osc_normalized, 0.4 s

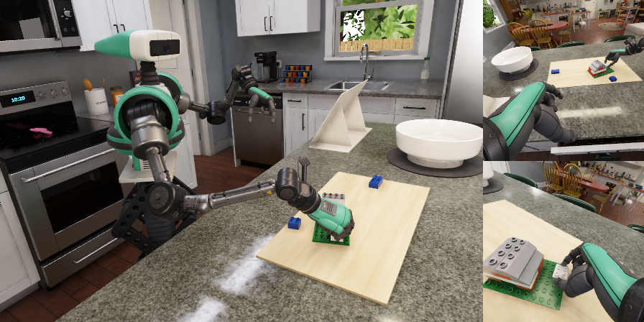R 518 -545 960, 20 36 -91, 88 -48 0, 13, tips 15 29 124, 16 68 125, 7 45 63, -10 43 56, -22 41 51. L 419 -38 1147, -21 -44 -87, -90 44 -1, 51, tips 15 -2 124, 15 -92 125, 6 -43 74, -10 -40 66, -21 -39 60. Base. Camera 212 -1261 1468, 9 93 -36, 99 -12 -7

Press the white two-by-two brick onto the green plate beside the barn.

[0.003, -0.002, -0.039, 0.038, -0.007, 0.043, 1.00, 0.000, 0.000, 0.000, 0.000, 0.000, 0.000, 0.000, 0.000, 0.000, 0.000, 0.000, 0.000, 0.000, 0.000, 0.000, 0.000, 0.000, 0.000, 0.000, 0.000, 0.000, -0.06, 0.000, 0.000, 0.000, 0.000, 0.000, 0.000, 0.000, 0.000, 0.000, 0.000, 0.000, 0.000, 0.000, 0.000, 0.000, 0.000, 0.000, 0.000]
